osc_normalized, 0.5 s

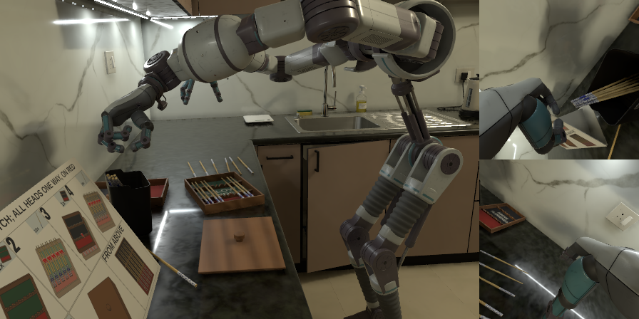R 676 -332 1066, 0 0 -100, 100 0 0, 119, tips 21 -14 152, 30 130 154, 6 130 154. L 920 417 1054, -9 69 -72, -98 -17 -5, 3, tips 24 -41 133, 27 -75 135, 9 -54 93. Base. Camera 815 1361 1284, -16 -95 -28, -98 18 -4

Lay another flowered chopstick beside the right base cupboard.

[0.000, 0.000, 0.000, 0.000, 0.000, 0.000, -1.00, 0.000, 0.000, 0.000, 0.000, 0.000, 0.000, 0.000, 0.000, 0.000, 0.011, -0.013, -0.015, 0.000, 0.016, 0.014, 0.95, 0.000, 0.000, 0.000, 0.000, 0.000, 0.000, 0.000, 0.000, 0.000, 0.000, 0.000, 0.000]
